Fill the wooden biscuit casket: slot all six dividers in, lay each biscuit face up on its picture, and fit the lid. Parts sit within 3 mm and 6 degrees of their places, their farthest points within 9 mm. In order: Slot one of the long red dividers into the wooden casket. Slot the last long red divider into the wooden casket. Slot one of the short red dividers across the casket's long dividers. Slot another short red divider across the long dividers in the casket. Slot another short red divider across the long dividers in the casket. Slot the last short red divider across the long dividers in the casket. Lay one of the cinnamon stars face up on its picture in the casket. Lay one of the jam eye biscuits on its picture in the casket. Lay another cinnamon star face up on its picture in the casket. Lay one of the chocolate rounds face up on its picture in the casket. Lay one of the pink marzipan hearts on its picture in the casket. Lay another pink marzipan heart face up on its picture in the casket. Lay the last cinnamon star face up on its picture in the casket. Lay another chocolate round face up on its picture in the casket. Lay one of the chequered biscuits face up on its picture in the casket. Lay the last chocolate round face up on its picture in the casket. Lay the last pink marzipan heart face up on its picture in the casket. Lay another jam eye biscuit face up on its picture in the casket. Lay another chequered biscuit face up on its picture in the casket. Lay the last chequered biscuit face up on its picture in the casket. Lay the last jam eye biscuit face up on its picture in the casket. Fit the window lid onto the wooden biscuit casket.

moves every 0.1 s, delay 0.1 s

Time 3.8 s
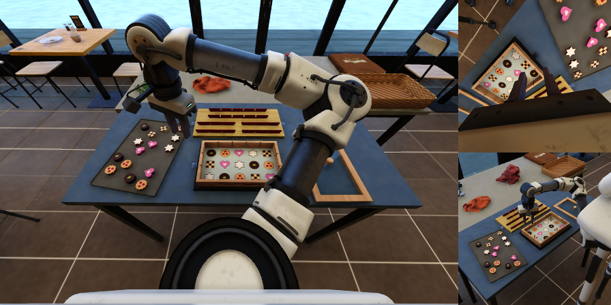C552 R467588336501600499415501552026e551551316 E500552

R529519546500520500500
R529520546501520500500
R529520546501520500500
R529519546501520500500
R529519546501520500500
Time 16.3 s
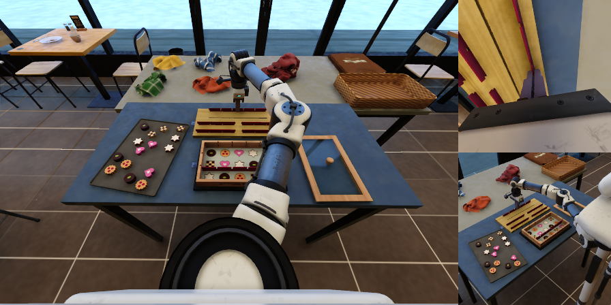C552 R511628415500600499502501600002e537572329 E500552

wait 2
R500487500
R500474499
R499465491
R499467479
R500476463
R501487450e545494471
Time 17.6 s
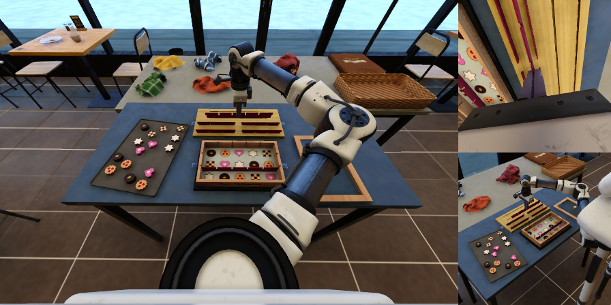C552 R510613384501600500502500600002e561563311 E500552

R500501440
R499500441
R499501443
R499504450
R500507459
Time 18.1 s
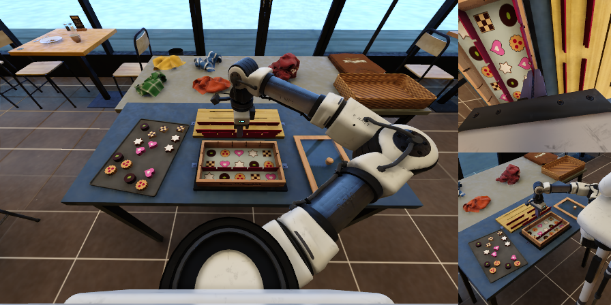C552 R510613353501600500501500600002e576562291 E500552

R500510474
R500511488
R499508497
R500504500
hold
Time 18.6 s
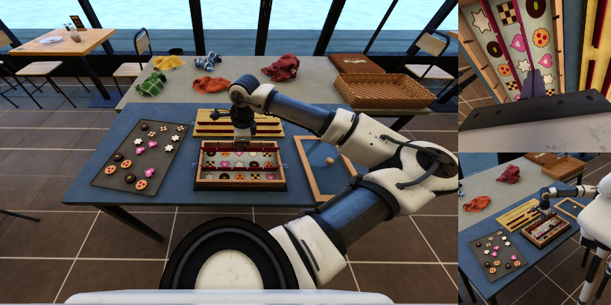C552 R509617343500600500502500600002e578564287 E500552

hold
hold
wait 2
R500506500
R500512499500501500500
R500514499
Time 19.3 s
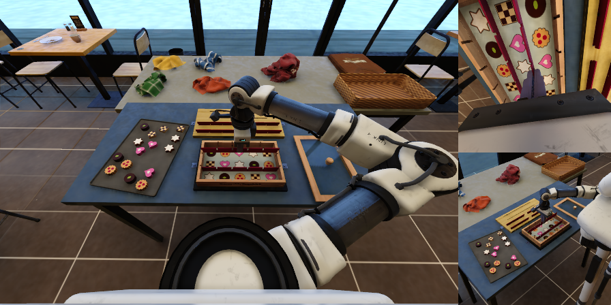C552 R509620343500600500502500600002e579565287 E500552

R500512500
R499507500500499500500
R499503500
R500501500500500500500
R500502500500503500500
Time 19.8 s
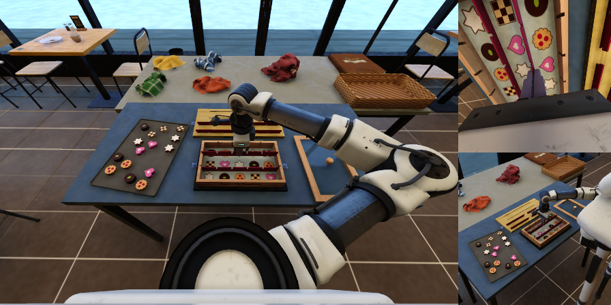C552 R509623343500600500502500600002e579567287 E500552

R500507500500502500500
R500512500500499500500
R500513500
R500509500
R500505500
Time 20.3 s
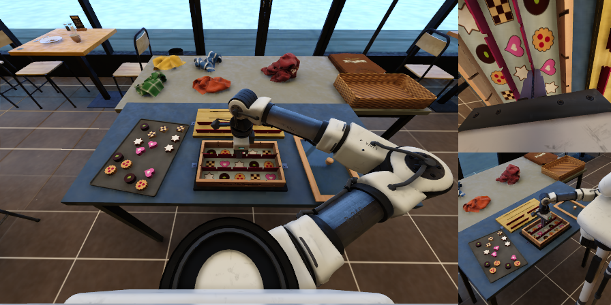C552 R509627343500600499502501600002e579569287 E500552

hold
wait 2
R500500500500500501513
hold
hold
R500500500500500500500
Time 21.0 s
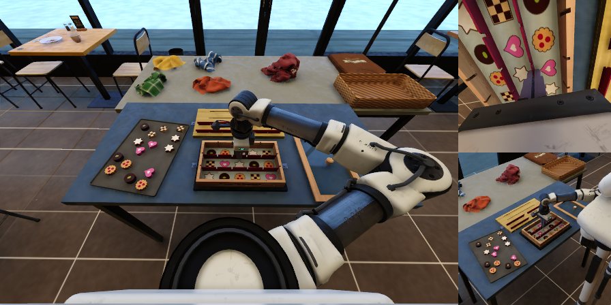C552 R509628343500600500502500600009e579569287 E500552

R500500500
hold
hold
hold
R500486500
R498473502e498491502
